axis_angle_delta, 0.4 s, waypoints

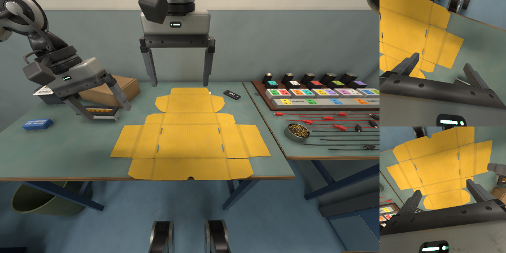R 403 18 231, 0 0 -100, 0 100 0, 110. L 394 224 147, -5 -25 -97, -7 97 -24, 110. Base. Head -1 47. Camera 120 -1 374, 68 -1 -73, -2 -100 0

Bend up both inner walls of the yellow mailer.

right position: 0.0 0.0 0.0
left position: 1.0 2.6 0.1; rotation: 0.84 -0.34 -0.42 10.4
